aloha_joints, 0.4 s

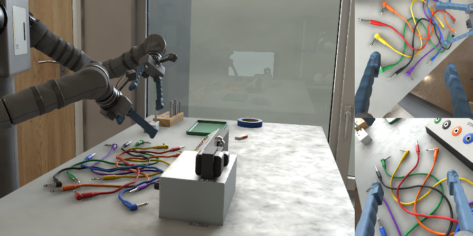R joints 0 48 -2 118 -123 73 -41, 499 -251 118, 48 63 -61, 71 -69 -16, 124. L joints 51 18 -41 87 -130 108 -33, 538 -29 177, -16 -69 -71, -70 -42 57, 124. Camera 477 -1558 388, 11 98 -18, 99 -11 2
[0.892, 0.312, -0.718, 1.511, -2.270, 1.891, -0.579, 1.00, 0.005, 0.833, -0.035, 2.066, -2.145, 1.273, -0.717, 1.00]

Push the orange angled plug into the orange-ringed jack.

[0.891, 0.313, -0.717, 1.513, -2.270, 1.890, -0.579, 1.00, 0.237, 0.896, -0.203, 2.094, -2.529, 1.435, -0.364, 1.00]
